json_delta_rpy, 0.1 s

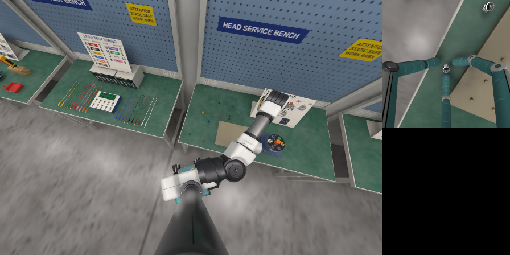R 97 -498 14, 0 0 -100, 85 -53 0, 25, tips 0 -18 200, 16 9 200, -17 10 200. Base. Camera 29 -26 1179, 35 -9 -93, -26 -96 -1

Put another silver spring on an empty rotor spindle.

{"arm": {"position": {"x": -0.2, "y": -1.4, "z": -0.1}, "rotation": {"roll": 0.0, "pitch": -0.2, "yaw": 0.0}, "thumb": {"thumb_x": 0.0, "thumb_y": 2.0, "thumb_z": 0.0}, "index": {"index_x": -1.2, "index_y": -0.8, "index_z": 0.0}}}
